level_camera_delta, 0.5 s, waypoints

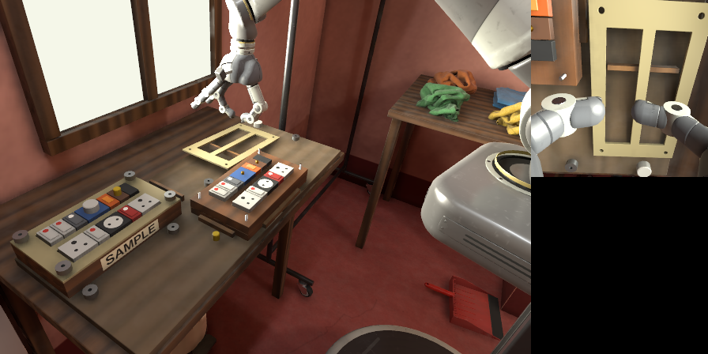R -48 422 891, -4 100 -6, -85 -1 53, 22, tips 0 -25 158, 30 124 158, 0 21 160, -30 124 157. Camera 566, 4 57 82, 100 -7 0

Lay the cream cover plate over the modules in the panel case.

R487501534499500501501t500501499i500501499m500501501r500500500
